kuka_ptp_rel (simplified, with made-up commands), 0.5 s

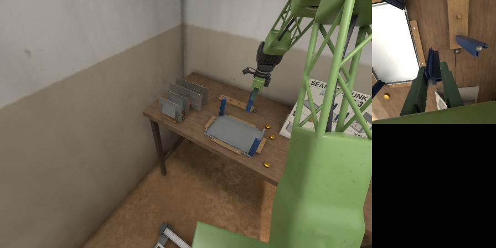R joints -6 34 108 1 38 -73, 803 76 141, 0 1 -100, 98 -21 0, 23. Torso joints 605. Camera 17 217 706, 66 19 -73, 28 -96 0

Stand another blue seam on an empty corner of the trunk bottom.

PTP_REL {A1 2.94, A2 -2.86, A3 6.43, A4 -0.39, A5 -3.24, A6 -43.36}
GRIP(0.0)
